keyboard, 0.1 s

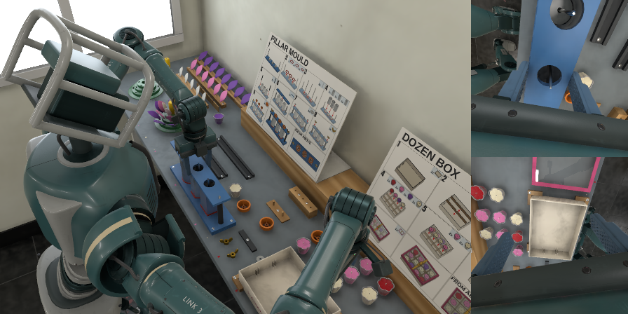R 193 761 490, 0 100 0, -66 0 -75, 110. L -123 868 940, 0 100 0, 88 0 47, 56. Base. Camera 992, -1 66 75, 100 1 0

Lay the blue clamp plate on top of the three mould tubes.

L> f2 x10
